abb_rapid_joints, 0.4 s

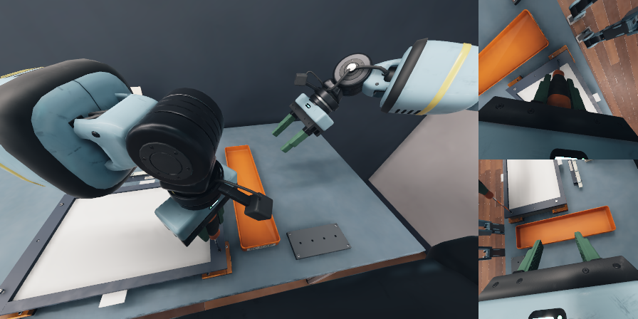R joints 140 53 -116 97 -41 60 118, 516 -195 215, 1 64 -76, 100 0 1, 62. L joints 127 17 -84 123 105 -91 -29, 314 16 193, 1 0 -100, -69 72 -1, 29. Torso joints 430. Base. Head -10 45. Camera 181 -14 493, 70 -13 -70, -18 -98 0
T_ROB_R: MoveAbsJ [140.4,53.2,-116.2,97.3,-40.7,60.1,118.1], vmax, fine, tool0;
T_ROB_R: g_MoveTo 62.5;
T_ROB_L: MoveAbsJ [126.6,16.6,-84.5,123.0,104.5,-91.0,-29.2], vmax, fine, tool0;
T_ROB_L: g_MoveTo 29.1;
Set_torso [430.1];
Set_base [0.0,0.0,0.0];
Set_head [-10.2,44.7];

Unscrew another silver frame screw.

T_ROB_R: MoveAbsJ [140.2,53.1,-116.3,97.2,-40.7,60.1,118.0], vmax, fine, tool0;
T_ROB_L: MoveAbsJ [131.4,16.7,-89.2,123.7,106.7,-85.9,26.0], vmax, fine, tool0;
T_ROB_L: g_MoveTo 0.0;
Set_base [0.1,0.2,0.0];
